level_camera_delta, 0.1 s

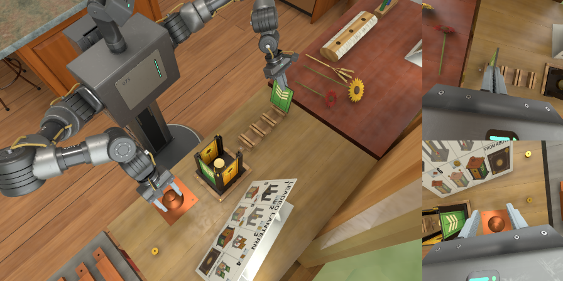R -210 898 253, 33 90 -29, -66 0 -75, 60. L 224 934 730, 34 87 -36, -71 -1 -70, 4. Base. Camera 1142, -7 88 46, 100 8 0

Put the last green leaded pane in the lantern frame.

R500500500 L480449480500500500496 B500500500
